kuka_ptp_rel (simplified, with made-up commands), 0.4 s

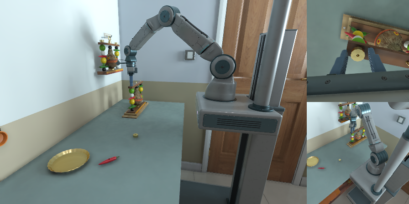R joints 13 44 -12 82 11 55 133, 615 -217 234, 0 0 -100, 32 -95 0, 42. Torso joints 592. Base. Camera 229 862 434, 20 -94 -28, -98 -21 1

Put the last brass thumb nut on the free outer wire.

PTP_REL {A1 -2.87, A2 -7.21, A3 0.16, A4 7.72, A5 0.62, A6 -2.19, A7 0.57}
GRIP(44.6)
